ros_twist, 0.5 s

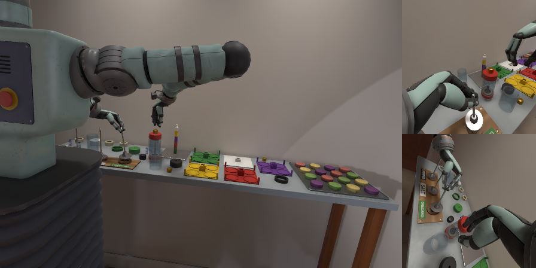R 369 -256 1046, 0 0 -100, 77 64 0, 16, tips 13 25 104, 20 54 105, 5 54 105. L 374 -95 1003, -13 -67 -73, -98 18 0, 0, tips 13 -31 105, 20 -42 106, 5 -45 104. Base. Camera -522 -515 1244, 97 9 -24, 11 -99 8

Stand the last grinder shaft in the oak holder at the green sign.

right_twist: {linear: {x: 0.000, y: 0.000, z: 0.000}, angular: {x: 0.00, y: 0.00, z: 0.00}}
right_gripper: {position: 0.016}
right_thumb: {thumb_x: 0.000, thumb_y: 0.000, thumb_z: 0.000}
right_index: {index_x: 0.000, index_y: 0.000, index_z: 0.000}
right_middle: {middle_x: 0.000, middle_y: 0.000, middle_z: 0.000}
left_twist: {linear: {x: -0.008, y: 0.003, z: -0.003}, angular: {x: 0.00, y: 0.00, z: -0.01}}
left_gripper: {position: 0.000}
left_thumb: {thumb_x: 0.000, thumb_y: 0.000, thumb_z: 0.000}
left_index: {index_x: 0.000, index_y: 0.000, index_z: 0.000}
left_middle: {middle_x: 0.000, middle_y: 0.000, middle_z: 0.000}
cmd_vel: {linear: {x: 0.000, y: 0.000}, angular: {z: 0.000}}
